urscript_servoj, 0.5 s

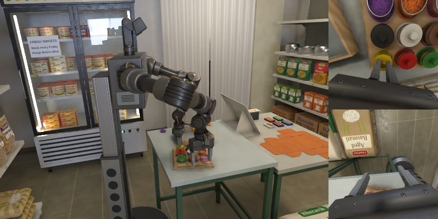R joints 92 57 -119 119 -65 -12 37, 401 -382 176, 0 0 -100, -93 -37 0, 80. L joints 72 -4 -118 105 -68 -24 3, 318 13 69, 0 -1 -100, -26 -96 1, 15. Torso joints 925. Camera 255 -1410 786, -2 95 -31, 100 0 -5
servoj([1.6039, 1.0035, -2.0755, 2.0803, -1.1373, -0.2093, 0.6484]) # right
rq_move(69) # right
servoj([1.2577, -0.0663, -2.0663, 1.8321, -1.1817, -0.4264, 0.0536]) # left
rq_move(220) # left
set_torso([0.925])

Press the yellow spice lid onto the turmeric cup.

servoj([1.6032, 1.0024, -2.0755, 2.0782, -1.1369, -0.2086, 0.6475]) # right
servoj([1.2524, -0.0720, -2.0705, 1.8156, -1.1840, -0.4220, 0.0473]) # left
rq_move(196) # left
